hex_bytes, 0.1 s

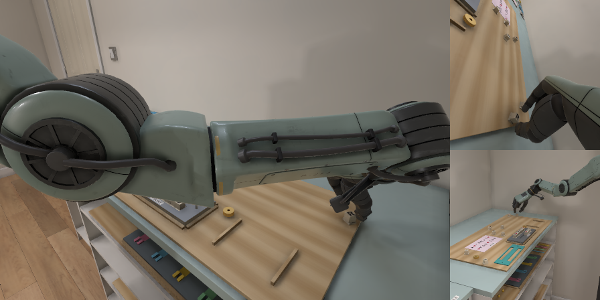R 262 304 405, 40 90 16, -21 -8 98, 14, tips 19 33 149, 21 79 151, 8 52 90, -13 49 79. Base. Camera 1220, 0 40 92, 100 1 0

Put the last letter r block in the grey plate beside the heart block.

81280B8438077FF80DE13800800800800800800800800800800800800800800800
